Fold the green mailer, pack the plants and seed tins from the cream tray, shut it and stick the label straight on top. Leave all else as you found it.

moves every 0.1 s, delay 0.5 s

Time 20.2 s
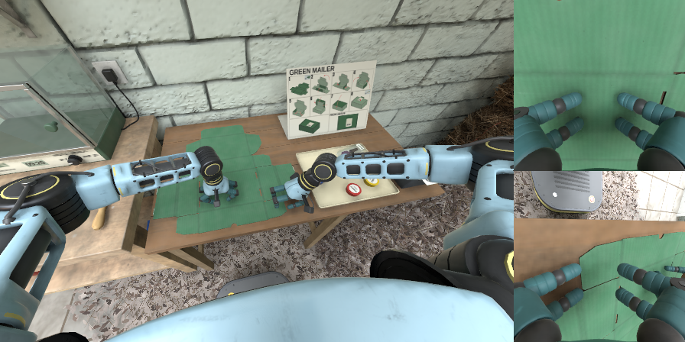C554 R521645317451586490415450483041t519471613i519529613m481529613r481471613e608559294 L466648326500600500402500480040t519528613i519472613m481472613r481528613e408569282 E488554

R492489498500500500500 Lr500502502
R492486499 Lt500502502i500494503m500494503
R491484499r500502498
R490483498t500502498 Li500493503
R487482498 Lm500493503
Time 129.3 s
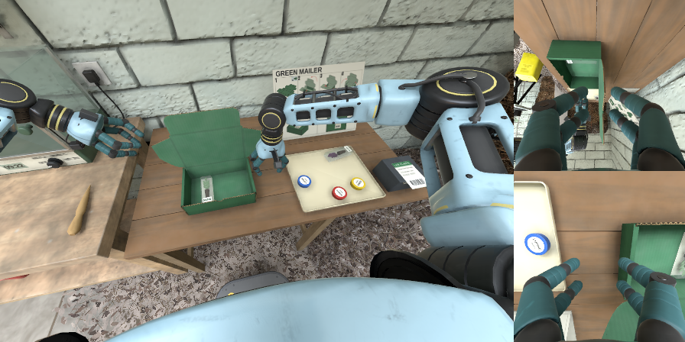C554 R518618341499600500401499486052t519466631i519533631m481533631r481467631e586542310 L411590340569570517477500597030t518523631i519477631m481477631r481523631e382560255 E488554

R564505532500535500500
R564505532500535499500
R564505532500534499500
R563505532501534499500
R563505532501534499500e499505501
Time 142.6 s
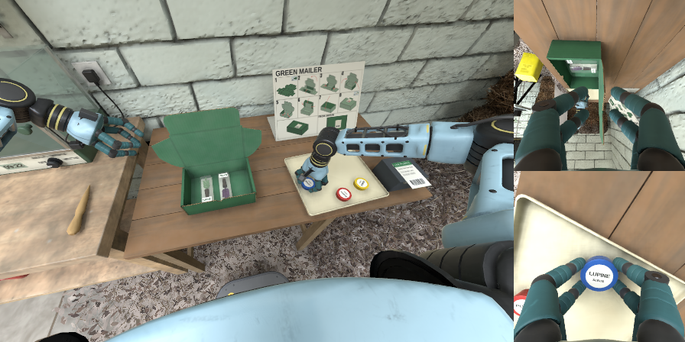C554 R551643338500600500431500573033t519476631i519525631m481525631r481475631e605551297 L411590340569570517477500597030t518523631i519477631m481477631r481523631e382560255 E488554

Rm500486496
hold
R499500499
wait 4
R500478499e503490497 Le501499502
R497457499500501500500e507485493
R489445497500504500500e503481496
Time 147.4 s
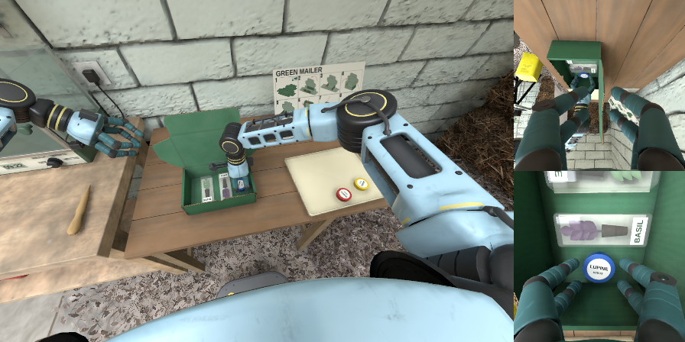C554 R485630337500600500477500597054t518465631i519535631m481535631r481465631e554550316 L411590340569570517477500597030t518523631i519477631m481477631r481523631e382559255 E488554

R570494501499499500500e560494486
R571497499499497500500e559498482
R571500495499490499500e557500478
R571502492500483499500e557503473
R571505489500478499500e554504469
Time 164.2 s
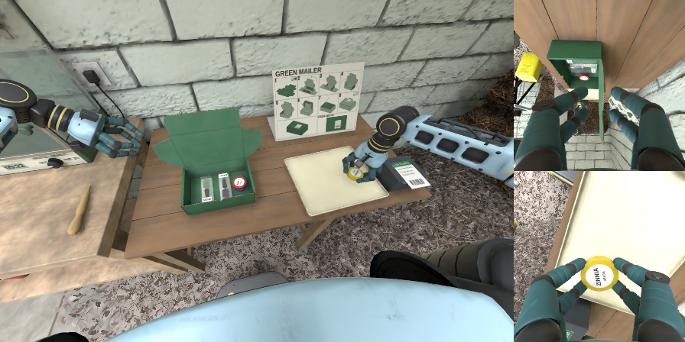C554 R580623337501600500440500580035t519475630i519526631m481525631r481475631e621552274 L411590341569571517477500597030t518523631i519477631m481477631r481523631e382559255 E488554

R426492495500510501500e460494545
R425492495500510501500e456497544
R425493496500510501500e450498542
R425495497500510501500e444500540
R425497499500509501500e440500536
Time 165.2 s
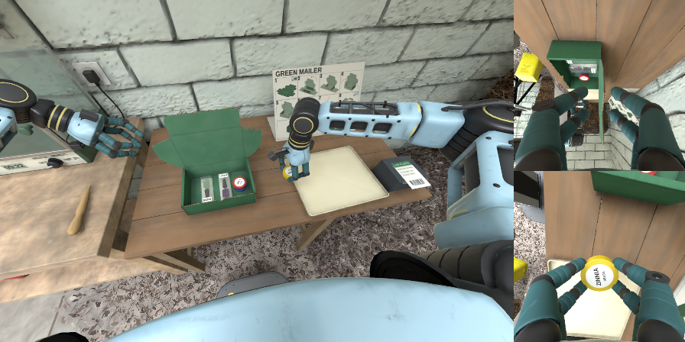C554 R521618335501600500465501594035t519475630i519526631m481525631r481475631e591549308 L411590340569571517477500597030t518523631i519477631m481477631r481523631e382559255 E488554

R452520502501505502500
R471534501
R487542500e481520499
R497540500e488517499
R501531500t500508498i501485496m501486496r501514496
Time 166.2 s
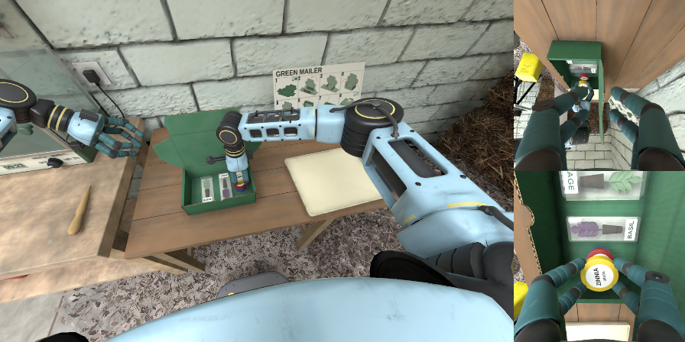C554 R484633337500600500477500597035t519475630i519526631m481525631r481475631e556558316 L411590340569570517477500597030t518523631i519477631m481477631r481523631e382559255 E488554

Rt500492500i500508500
Rt500496500i500504500m500505500r500495500
hold
hold
hold
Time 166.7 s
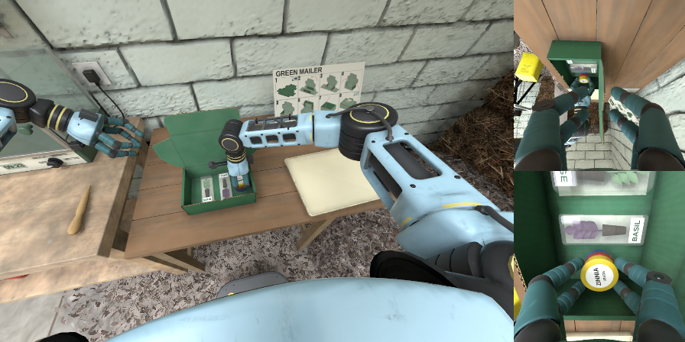C554 R484635337500600500477500597045t519469631i519531631m481530631r481470631e555559316 L411590340569570517477500597030t518523631i519477631m481477631r481523631e382559255 E488554

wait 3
R502500499
hold
hold
R502477499
R502456499500498500500t500506500i500494500m500494500r500506500
R507444501502487502500t500502500i500497500m500496500r500504500
R514447502503473504500t500510498i500484497m500484497r500516497
R522455504504457507500t500505500i500495500m500495500r500505500e536480498 Le501499502
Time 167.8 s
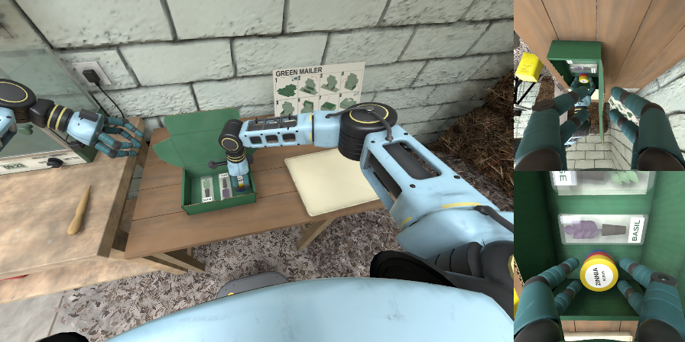C554 R485635337500600500477500597054t519465631i519535631m481535631r481466631e555559316 L411590340569570517477500597030t518523631i519477631m481477631r481523631e382559255 E488554

R527461506505445508500i500496500m500496500r500504500e543485495
R530465507506438509500t500503501i500498501m500498501r500501501e546490492
R531467507506435510500t500501500r500503500e544493490
R531468508506435510500t500511497i500483495m500483495r500518495e540497489
R530469509507435510500t500502500i500499500m500499500r500501500e534499489
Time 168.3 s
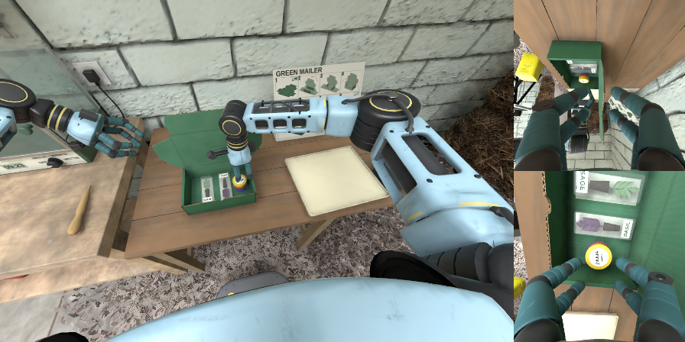C554 R489616338494600503449495586035t519473630i519525630m481525630r481476630e564551316 L411590340569570517477500597030t518523631i519477631m481477631r481523631e382559255 E488554

R527471512509435510500t500507499i500490498m500490498r500510498e527499490
R523473515512436511500t500497502i500506502m500507502r500492502
R519475518516437512500i500505502r500494502
R515477521520439514500m500507502
R512480525523440515500
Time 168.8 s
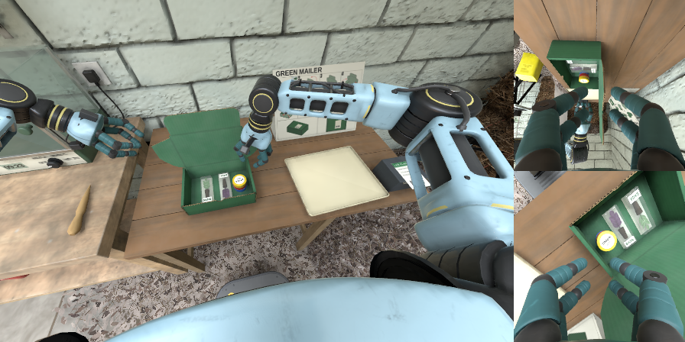C554 R499605341480598500405481523020t519480629i519517629m481516629r481484629e581548312 L411590340569570517477500597030t518523631i519477631m481477631r481523631e382559255 E488554

R509482527525440517500e509507496
R508482529525440517500
R507482529525441517500
R507483530525441518500
R506484528524444517500
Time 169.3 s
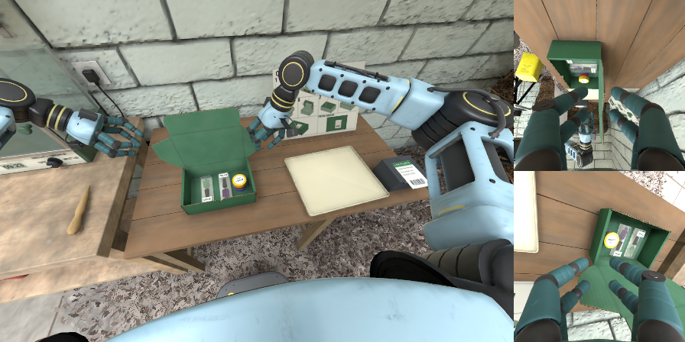C554 R505594349465594497427470439029t519478631i519522631m481522631r481478631e589549309 L411590340569570517477500597030t518523631i519477631m481477631r481523631e382559255 E488554

R504489520518459513500
R502493510
hold
hold
R501499499
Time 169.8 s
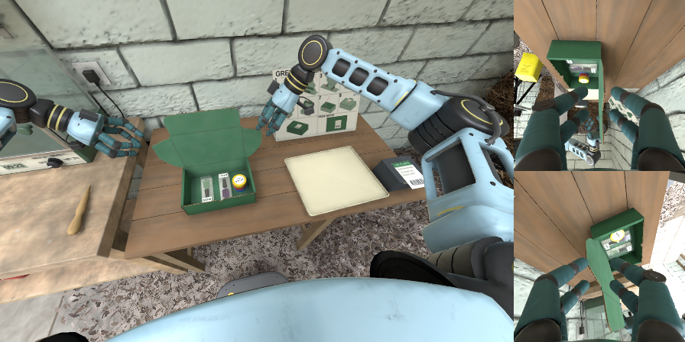C554 R508587362446584488510492401029t519478631i519523631m481523631r481477631e587553310 L411590340569570517477500597030t518523631i519477631m481477631r481523631e382559255 E488554

R501499499501500500500
R500501499 L502501500
R495509495501501500500e500502500 L508508503500502500500
R489518492500502500500e499506500 L515515507500503500500
R485524491e498507500 L520520508
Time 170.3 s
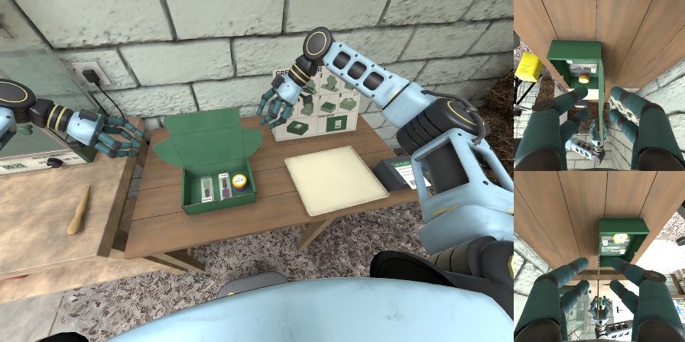C554 R508586363444582486523499403029t519478631i519523631m481523631r481477631e585554311 L411590340569570517477500597030t518523631i519477631m481477631r481523631e382559255 E488554

R483527493 L523522507
R483526494 L523522505
R483524495 L522521503
R488517496 L516515501
hold
hold
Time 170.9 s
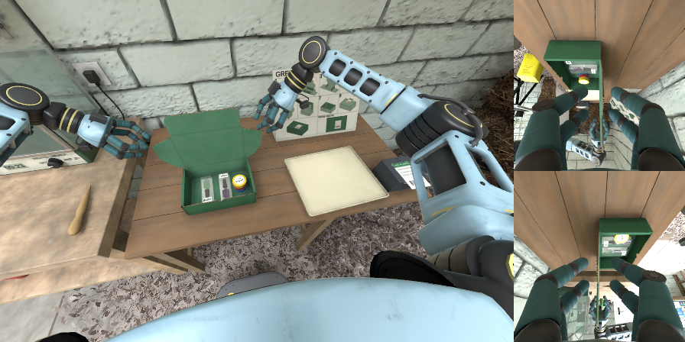C554 R504592362444582488521500402029t519478631i519523631m481523631r481477631e585556311 L415595343569570515479500598030t518523631i519477631m481477631r481523631e384561258 E488554

Rt500505500i500495500m500495500r500506500 Lt500494500i500505500m500504500r500494500
hold
Rt500505500i500495500m500495500 Lt500494500i500505500m500504500
Rt500505500i500495500m500495500r500506500 Lt500494500i500505500m500504500r500494500
Rt500505500i500495500m500495500r500506500 Lt500494500i500505500m500504500r500494500
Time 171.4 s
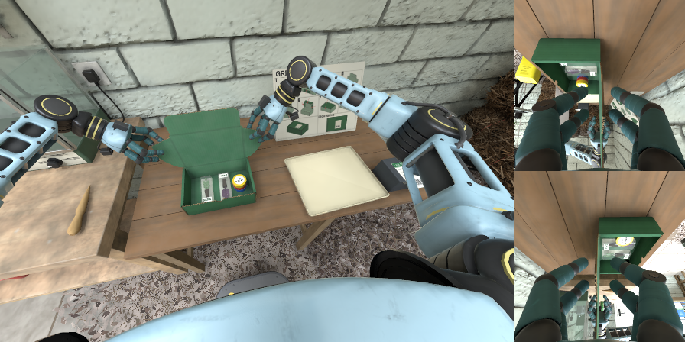C554 R499599360444582487521500402029t519478631i519523631m481523631r481477631e583558311 L422602344569570515479500598030t518523631i519477631m481477631r481523631e385564259 E488554

Rt500505500i500495500m500495500 Lt500494500i500505500m500504500r500494500
Rt500505500i500495500m500495500r500506500 Lt500494500i500505500m500504500r500494500
Rt500505500i500495500m500495500r500506500 Lt500494500i500505500m500504500r500494500
Rt500505500i500495500m500495500r500506500 Lt500494499i500505500m500504500r500494499
Rt500505500i500495500m500495500r500506500 Lt500495499i500505500m500504500r500494499
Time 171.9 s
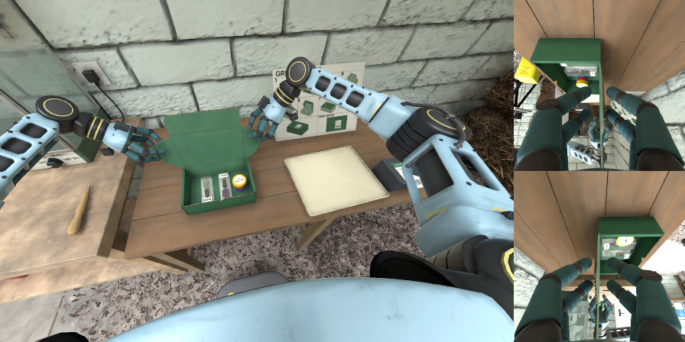C554 R499599360444582488521500402015t519485631i519516631m481516631r481485631e583559311 L422602344569570515479500598014t518514631i519484631m481482631r481515631e385564259 E488554

Rt500505500i500495500m500495500r500505500 Li500505500m500504501r500495500
Rt500501500i500499500m500499500r500502500 Lt500499500i500500499m500504500r500499500
Rt500508496i500486493m500486493r500514493 Li500500499m500505500
Rt500517490i500473484m500474484r500526483 Li500503499m500501499r500497499
Rt500523485i500466475m500466475r500534474 Lt500490495i500517493m500514493r500484492
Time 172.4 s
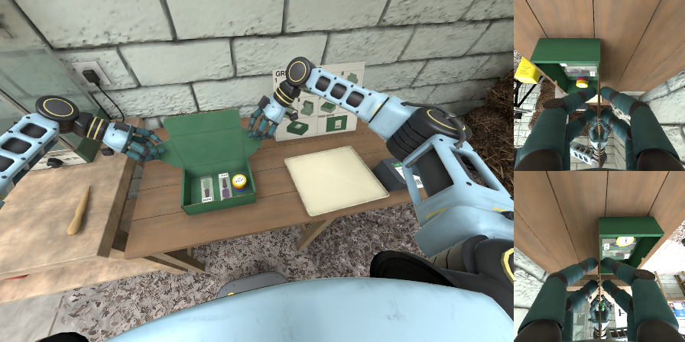C554 R499599360444582488521500402003t519491631i519510631m481510631r481492631e583559311 L422602344569570515479500598001t518507631i519489631m481487631r481508631e385564259 E488554

Ri500467477m500467477r500533476 Lt500482489i500529484m500525485r500472483
Rt500520487r500532476 Lt500476485i500535477m500533478r500466475
Li500534477
Lt500478486
hold
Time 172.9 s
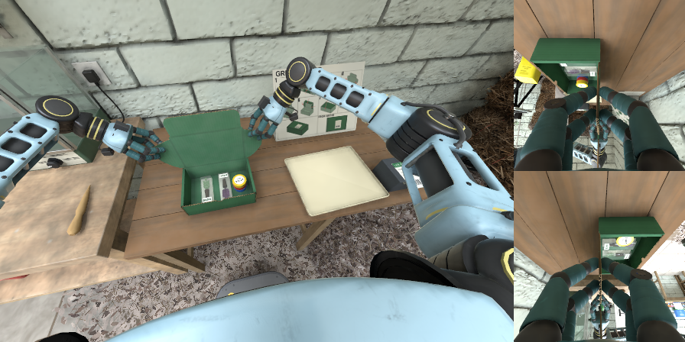C554 R499599360444582488521500402000t519495630i519507631m481508631r481495631e583559311 L422602344570570515479500598000t518506631i519491631m481491631r481506631e385564259 E488554

hold
R502499495500511500500 L502499495500490501500
R502499490500521500500 L503499490500479501500
R502499486500529500500 L506499486500471500500
R500499483500532501500 L507499484500468500500
R499499484500533501500e523492488 L509499484500467500500
R497499485500534501500 L510499485500466500500
R496499485501534500500 L512500485501466499500
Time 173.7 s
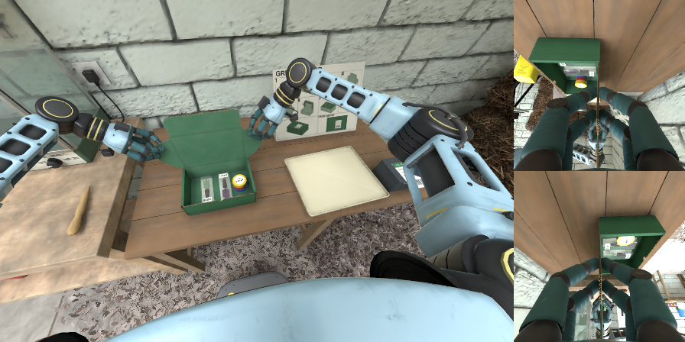C554 R499599359443582495508500400000t519495630i519507631m481508631r481495631e586559309 L422602343566571523467500594000t518505630i519492631m481492630r481504631e382564254 E488554

R495500484501534501500 L514500486502467499500
R494500483502533501500 L515501486503467499500
R493501483503533502500 L516502487504467499500
R492502483504533503500 L517503487505467499500
R491503483506533504500 L518504487507468499500
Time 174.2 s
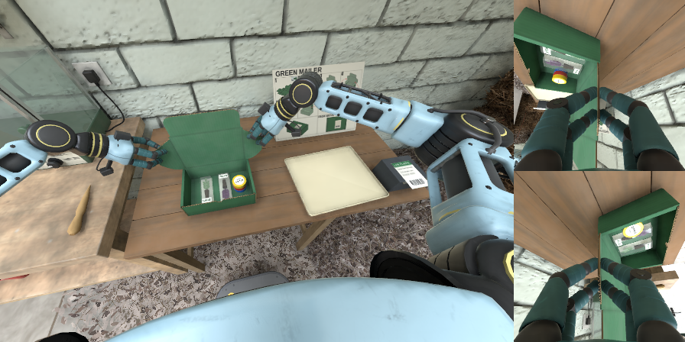C554 R499599354447582522463501407000t519494630i519507630m481508631r481495631e595556305 L425602338548571551428499570000t518505630i519492631m481492630r481504631e375560238 E488554

R490504483507533505500 L518505488509468499500
R490505482508532505500 L518506489510468499500
R490506482510532506500 L518507490512468498500e509525524
R490508482511531507500 L518508490514468497500
R490510481513530509500 L518511489517470497500
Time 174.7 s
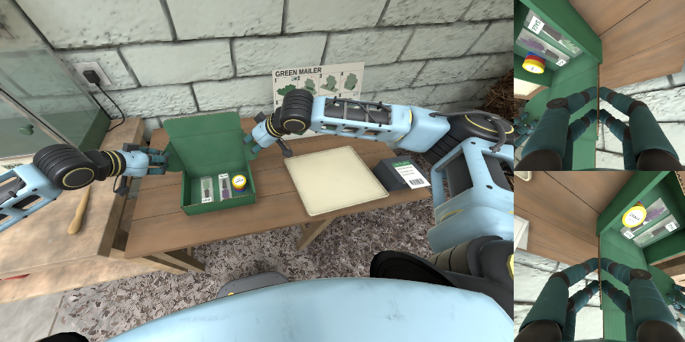C554 R496600349461579547426503433000t519494630i519507630m481507630r481495631e593556307 L430603334521567571405496531000t518505630i519492631m481492630r481504631e374559232 E488554

R492513480516527510500 L517513488519472497500
R494518478520522511500e462525506 L515518486523477498500
R497523477524517511500 L512522484527483500500
R500528476528510510500 L509527482530489502500
R503531475531504508500 L507529481531495505500
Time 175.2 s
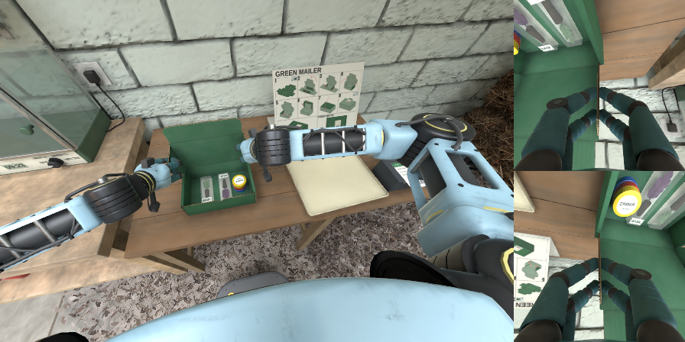C554 R493602342479567571404502471000t519494630i519507630m481507630r481495631e582562312 L436606329490553584401498489000t518505630i519492631m481492630r481505631e377569240 E488554

R506531479530496503500 L503529482529503509500
R508528483527491498500 L499527484524509513500
R507520489519491496500 L498519488516510512500
R505512493
L501504496
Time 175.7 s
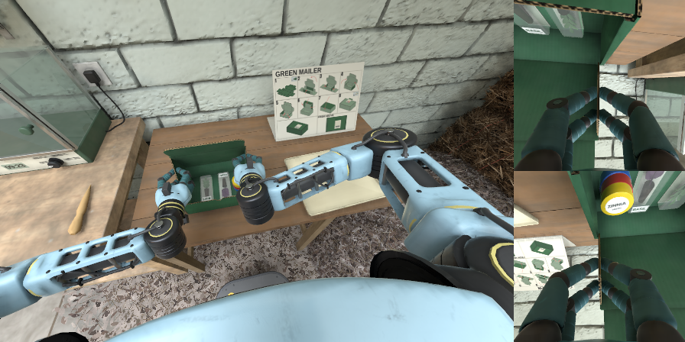C554 R493610335487539591401495488000t519494630i519507630m481507630r481495631e570573312 L439613324473523594404505471000t518505630i519492631m481492630r481504631e386585243 E488554

hold
hold
hold
Rt500515492i500475484m500475484r500526483
Rt500505498i500491496m500491496r500509496
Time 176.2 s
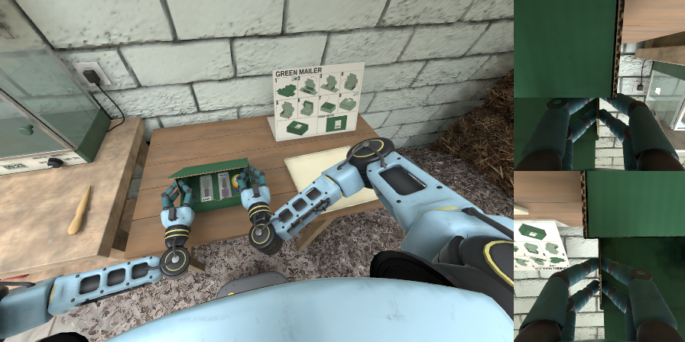C554 R495616330478515596402500478000t519494630i519507630m481507630r481495631e568577311 L439620320481498598402499481000t518505630i519492631m481492630r481505631e386588238 E488554

Rt500499500i500501500m500501500r500499500
Rt500497500i500503500m500503500r500497500
Rt500496500i500505500m500505500r500496500
Rt500489500i500511500m500512500r500487499
Rt500487500m500509500r500486499
Rt500492500i500507500r500491499
Rm500502500r500497500
hold
R502499497e504505497
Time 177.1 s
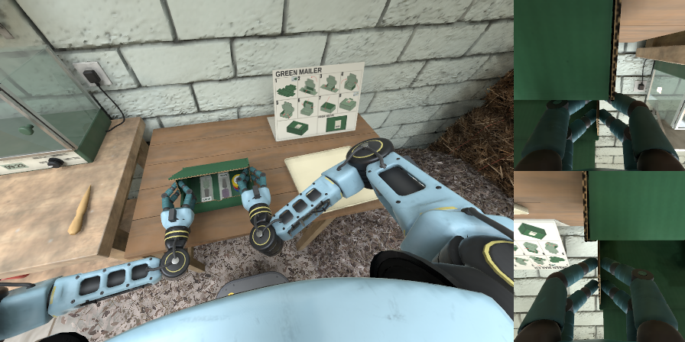C554 R495617330478516596402501478008t519488630i519512631m481512631r481489631e568577311 L439620319481498598402499481000t518505630i519492631m481492630r481504631e386588238 E488554

R506497480e509516491
R514495464e516528482
R528500466e534530475
R542505481501501501500t500503500i500496500m500496500r500504500e552523469
R548508503499502502500e563508468
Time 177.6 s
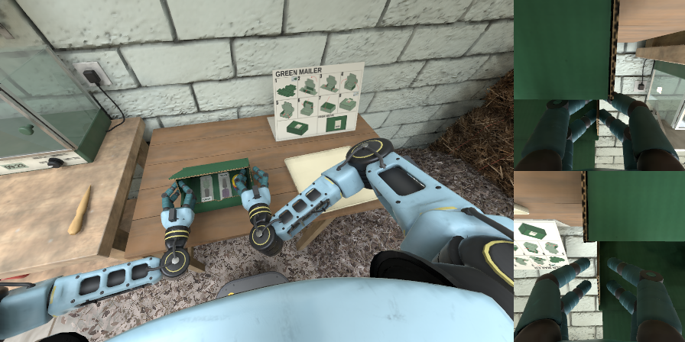C554 R495617330479516596402501478023t519480630i519519631m481519631r481480631e568578311 L439620320481498598402499481000t518505630i519492631m481492630r481504631e386588238 E488554

R546505521496502503500t500503500i500496500m500496500r500504500e562491473
R535497538489502503500t500503500i500496500m500497500r500504500e552475484
R522486548482503504500t500503500e540464495
R511474548474506507500t500499500i500499500m500499500r500501500
R504464540467509510500t500504499i500492497m500492497r500508497
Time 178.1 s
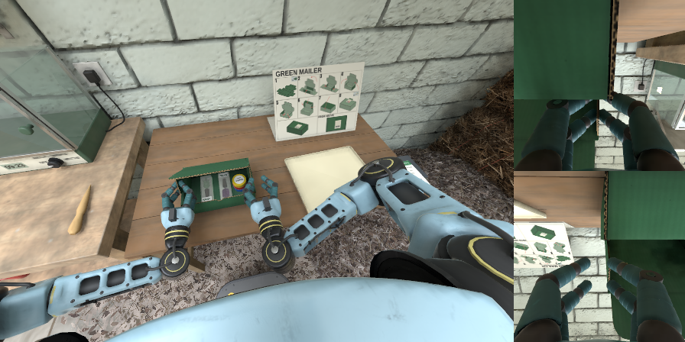C554 R507618322479517596402500479017t519483630i519516631m481516631r481483631e582586302 L439619320481498598402499481000t518505630i519492631m481492630r481504631e386588238 E488554

R498457527462511513500t500502500i500500501m500499500r500501500
R495453516460513514500t500505498i500492497m500492497r500508497
R491453506461517515500t500509497i500485494m500486494r500515494e487467520
R488455499463522516500t500500501i500498499m500499500r500501500e478472523
R486458492465527515500t500503499i500495498m500495498r500505498e470478525
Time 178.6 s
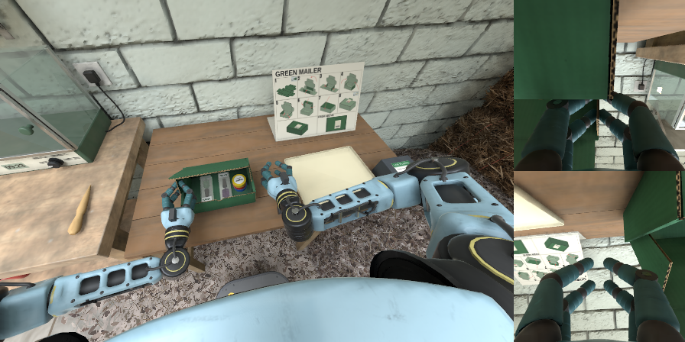C554 R514611340484544588402486489009t519486630i519511630m481511630r481488630e598574299 L439619320481498598402499481000t518505630i519492631m481492630r481504631e386588238 E488554

R484461487467530515500t500496502i500509503m500507503r500493503e463482524
R481465484468531514500i500508503e462486522
R479469482468532513500e464480519
R475475481468533508500e459471519
R471480481467533503500e455462517 Le500499503
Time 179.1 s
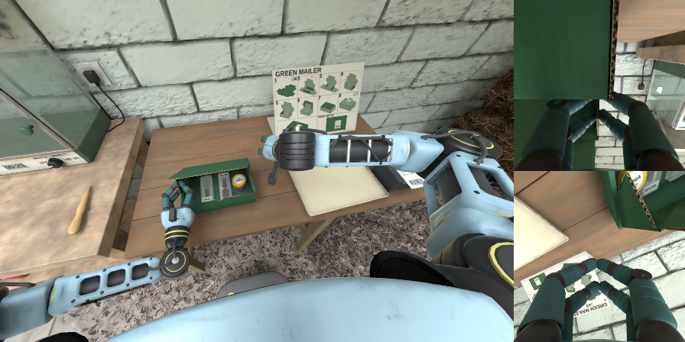C554 R512596342490577563408470523000t519490630i519505628m481507629r481493629e593562306 L439620320481498598402499481000t518505630i519492631m481492630r481504631e386588238 E488554

R467487480467533498500e449461514
R463491480467533495500e448459509
R461496479467533493500e446465505
R459498479468532493500e448475501
R455502478474526495500e449488499
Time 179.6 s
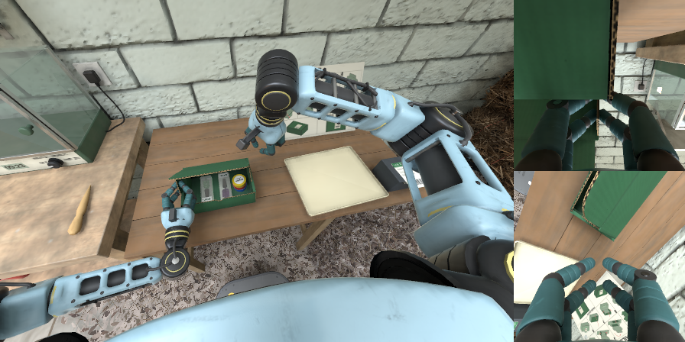C554 R503584335497596526433478571010t519487631i519513631m481513631r481487631e578552314 L439619320481498598402499481000t518505630i519492631m481492630r481504631e386588238 E488554

R451506477482519497500
R447510475490511498500
R448513474
R462515476
R480515480
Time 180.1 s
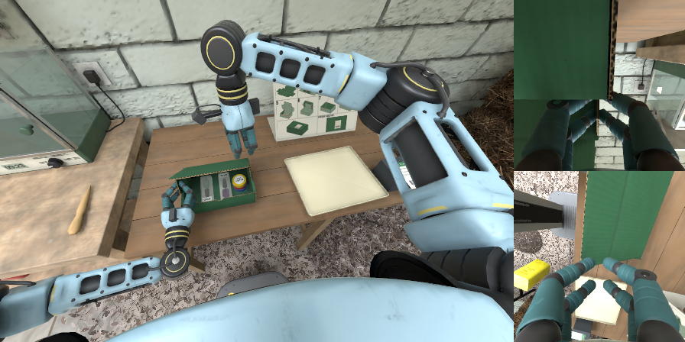C554 R487582326507598481471520593010t519487631i519513631m481513631r481487631e557540316 L439619319481498598402499481000t518505630i519492631m481492630r481504631e386588239 E488554

R494511487
hold
R501503497500500501500
hold
hold
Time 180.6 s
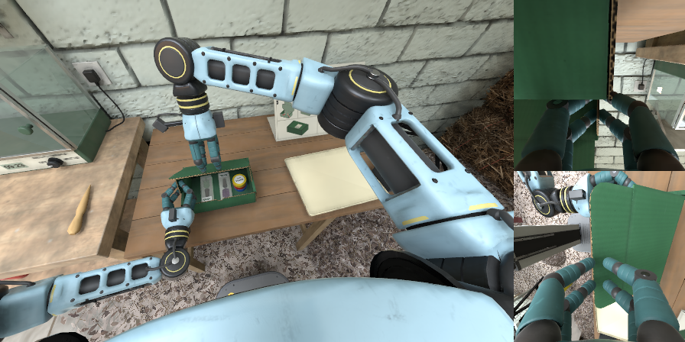C554 R470587316507596471480529594010t519487631i519513631m481513631r481487631e540542314 L439619319481498598402499481000t518505630i519492631m481492630r481504631e387588239 E488554

hold
R502503495508500502500 L501500499
R503507491517500504500
R504510487524500505500
R505512486527500506500e515485501
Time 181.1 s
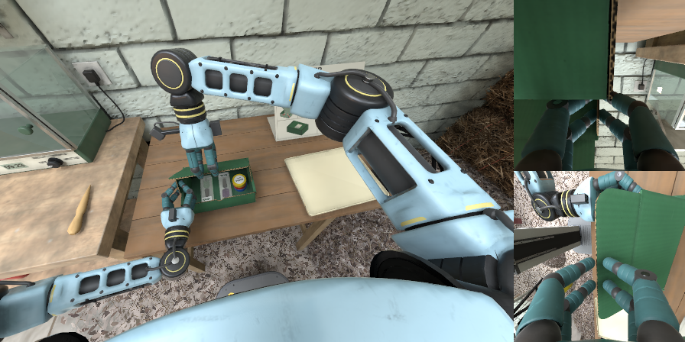C554 R469588315506596471480529594010t519487631i519513631m481513631r481487631e541543314 L439619319481498598402499481000t518505630i519492631m481492630r481504631e386588239 E488554

R504513487527500506500
R504515487527500506500
R504516489526500506500
R503518490527499506500
R503519491527499506500
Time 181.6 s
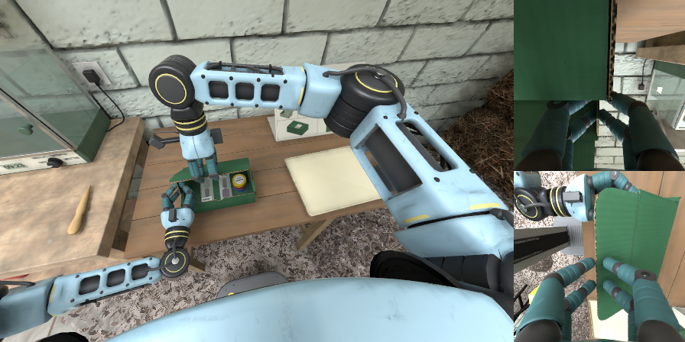C554 R470591312502600493480507598010t519487631i519513631m481513631r481487631e545540315 L439619319481498598402499481000t518505630i519492631m481492630r481504631e386588239 E488554

R502519492527500506500
R502520494527500506500
R502520496527500505500
R501520498527500505500
R501520500527500506500e467500490
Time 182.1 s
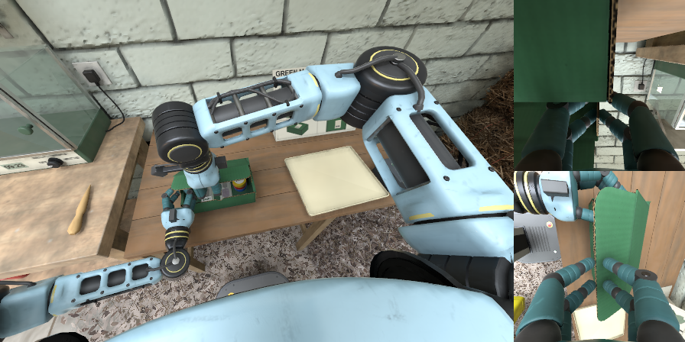C554 R470598309493593535481464591010t519487631i519513631m481513631r481487631e547535314 L439620319481498598402498481000t519505630i519492631m481492630r481504630e386588239 E488554

R501520501527500506500m500499500
R501518502524500505500
R501507501508500501500
R501494500490500498500
R502483500475501495500i500498500
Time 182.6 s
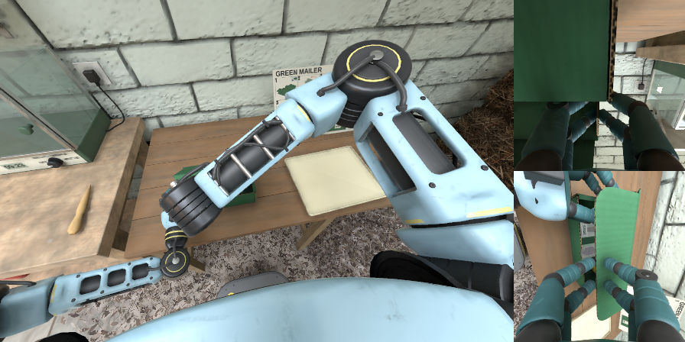C554 R470605309486573567485432572011t519487631i519514631m481514631r481487631e537534312 L439620320481498598402499481000t519505630i519492631m481492630r481504631e387588239 E488554

R502478500468500493500m500497499e538494511
R501476502466500493500
R500477502467500493500i500497499
R499483502475500496500m500499500
Rm500501500
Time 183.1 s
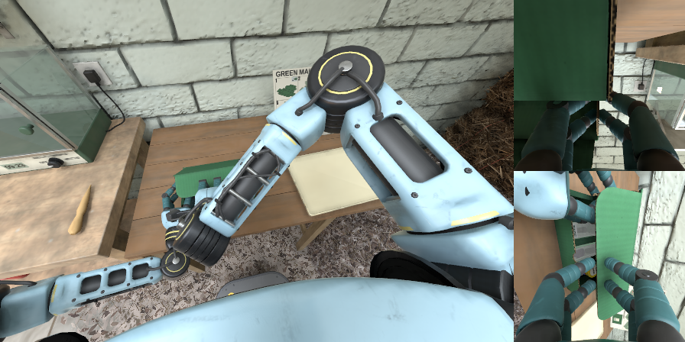C554 R471605309487574566485433573012t519487631i519514632m481514632r481487631e535534311 L439620320481498598402499481000t518505630i519492631m481492630r481504631e387588239 E488554

R500495500
Ri500500499
Ri500501500
hold
hold
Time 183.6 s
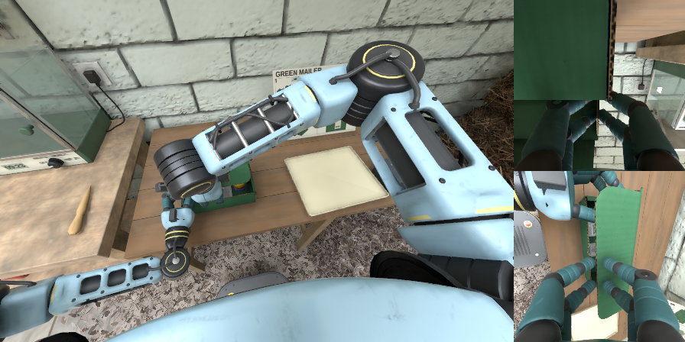C554 R470599309492593536481463591009t519487631i519512631m481512631r481487631e545535314 L439620319481498598402499481000t518505630i519492631m481492630r481504631e386588239 E488554

Lt500483491i500526484m500525485r500475484
Lt500494497i500510496m500509496r500491496
Lt500501500i500499500m500499500r500501500
Lt500503500i500497500m500497500r500503500
Lt500505500i500495500m500495500r500505500
Lt500513500i500488500m500488500r500514500
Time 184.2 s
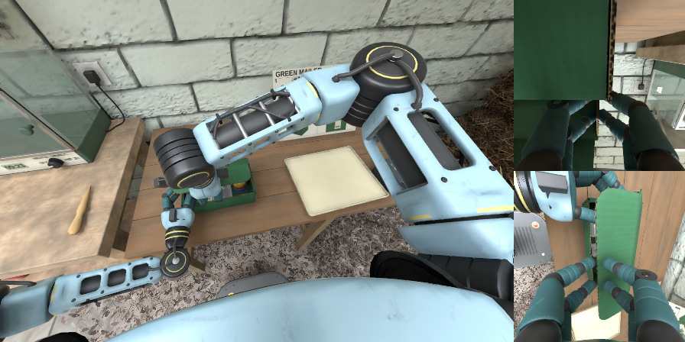C554 R470599309492593535481464591010t519487631i519513631m481513631r481487631e546535314 L439620319481498598402499481000t518505631i519492631m481491631r481505631e386588239 E488554

Li500490500m500488500r500513500
Rm500500501 Lt500508500i500494500m500494500r500509500
Lm500499500
hold
L501499496
L502500479
L500501461499500500500
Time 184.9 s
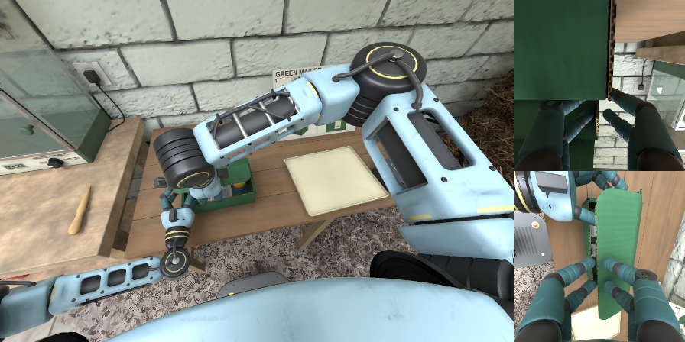C554 R470599309492593535481464591010t519487631i519513631m481513631r481487631e546535314 L439620319481498598402499481022t518519631i519480631m481479631r481518631e386588239 E488554

L483501458495499498500
L463501467490498496500
L449497491481498493500
L447492513474497488500t500507500i500494500m500494500r500506500
Rm500500499 L455487528469495483500t500514500i500487500m500486500r500514500
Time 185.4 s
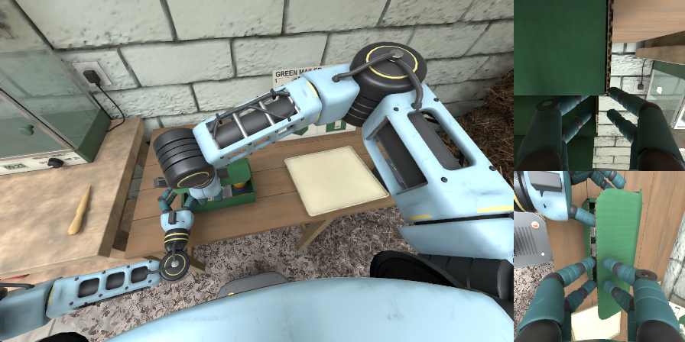C554 R470599309492593535481464591010t519487631i519513631m481513631r481487631e546535314 L439620314481499598402499481022t518519631i519480631m481480631r481519631e386588236 E488554

L466485533468492477500m500487500
L481485529470487471500
L493487523473482467500
L501490519474479465500
L504492517475477465500
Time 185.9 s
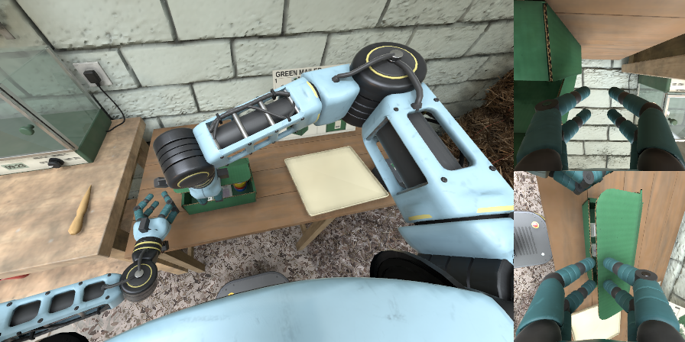C554 R471599309493593535481464591010t519487631i519513631m481513631r481487631e546535314 L420619313479531592403506476038t518528631i519474632m481473631r481526631e376570225 E488554

L505493516475477465500e502495530
L505493516475476464500e503496530
L504493516475476464500
R501501499 L504493516475476464500t500506500i500494500m500494500r500506500
R502505497503500500500 L504493516475476464500t500518500i500482500m500482500r500518500
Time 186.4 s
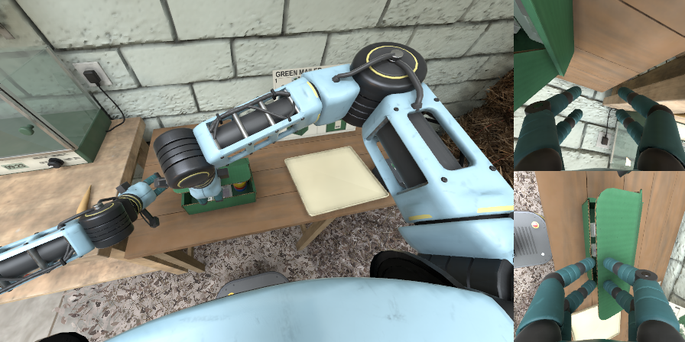C554 R471599309492593535481464591010t519487631i519513631m481513631r481487631e546535314 L416617322480568571419530449049t518533631i519468631m481467631r481533631e375563230 E488554

R502510494506500501500 L504494516476476465500t500529500i500470500m500471500r500529500
R503513492508500502500 L503494516476476465500t500525500i500474500m500475500r500525500
R503515490509500502500 L503494516476476465500t500515500i500480499m500480500r500520499
R503515490510500502500 L502495516476476465500t500508500
R503514491510500502500e487499497 L502496516476476465500
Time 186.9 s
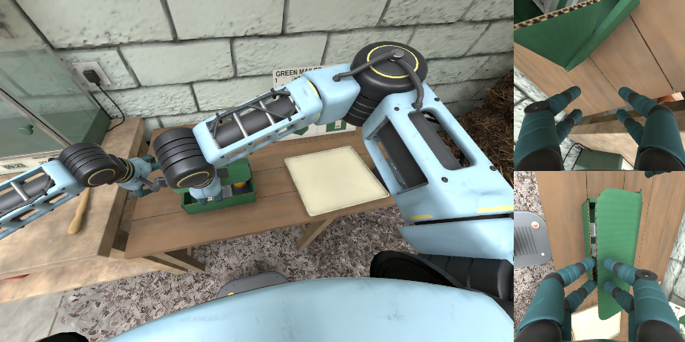C554 R471599308492593537481462591011t519487631i519513631m481513631r481487631e546535314 L418614328505593536465536413068t518543631i519459632m481458631r481542632e377562241 E488554

R502510493 L502496516477476465500
R502506496504500501500i500499500 L502497516477476465500
L502497516477476465500
Ri500498500 L501498515477476465500
L501498515477476466500
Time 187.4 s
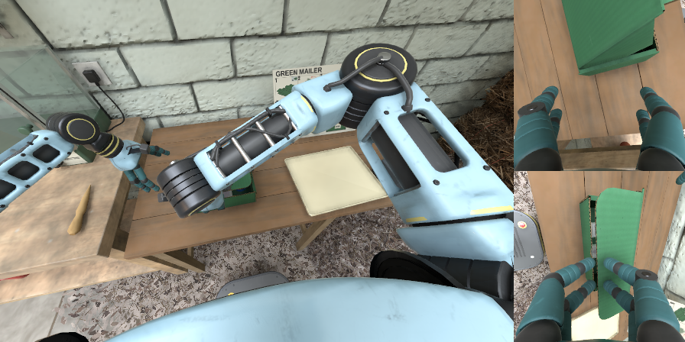C554 R471605305490587549482450585011t519487631i519514631m481513631r481487631e542535313 L419613335542590512509509401112t518566631i519434631m481434631r481566631e381565252 E488554

L503498514476476466500
L508498514477476466500
L515499514478477469500
Ri500498500 L529499514484483478500
L544499514e509512503
